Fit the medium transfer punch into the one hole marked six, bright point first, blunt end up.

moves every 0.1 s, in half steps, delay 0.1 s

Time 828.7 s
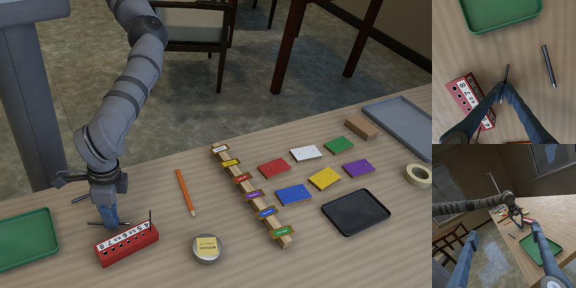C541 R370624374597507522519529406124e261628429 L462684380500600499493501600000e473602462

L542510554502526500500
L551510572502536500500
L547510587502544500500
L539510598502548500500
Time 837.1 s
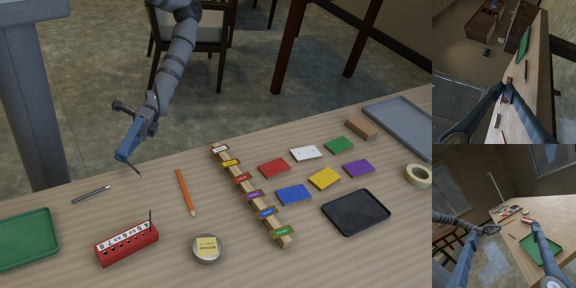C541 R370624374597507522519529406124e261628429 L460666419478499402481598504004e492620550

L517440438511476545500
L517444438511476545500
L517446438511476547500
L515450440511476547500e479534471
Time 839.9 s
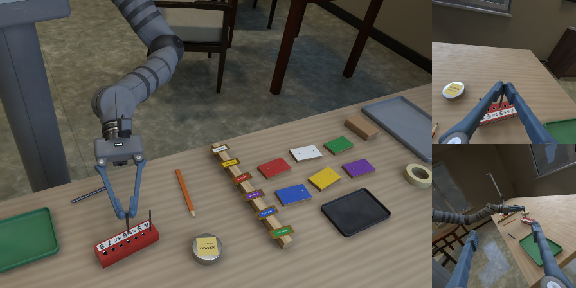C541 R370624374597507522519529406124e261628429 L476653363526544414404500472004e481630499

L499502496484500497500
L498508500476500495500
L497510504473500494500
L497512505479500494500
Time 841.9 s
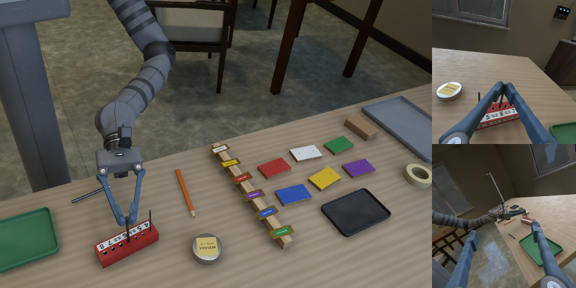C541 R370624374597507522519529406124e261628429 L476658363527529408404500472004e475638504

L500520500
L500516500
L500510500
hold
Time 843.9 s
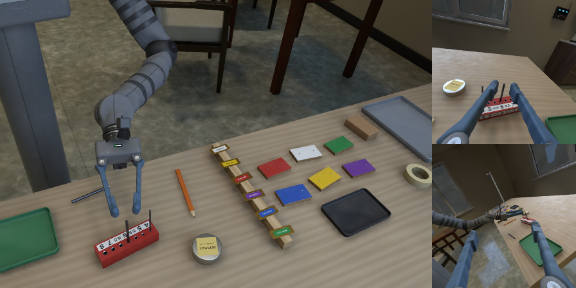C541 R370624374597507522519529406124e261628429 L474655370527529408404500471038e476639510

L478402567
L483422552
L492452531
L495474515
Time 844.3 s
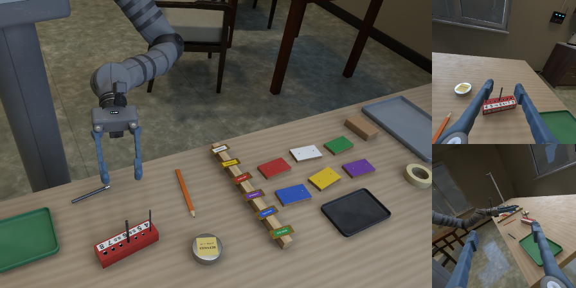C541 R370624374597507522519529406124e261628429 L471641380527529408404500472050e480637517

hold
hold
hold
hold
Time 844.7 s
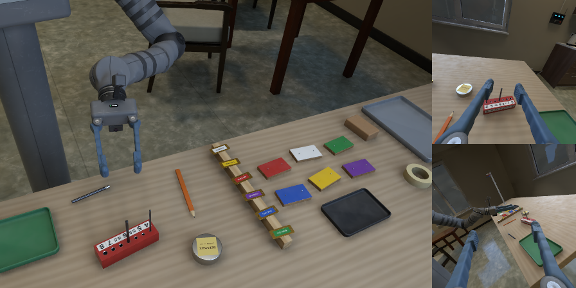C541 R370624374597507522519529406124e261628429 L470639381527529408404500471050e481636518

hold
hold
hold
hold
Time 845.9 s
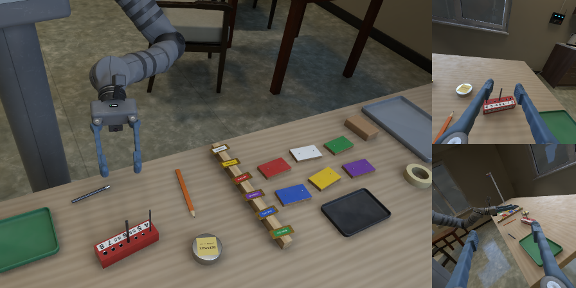C541 R370624374597507522519529406124e261628429 L470639381527529408404500472050e481636518

done
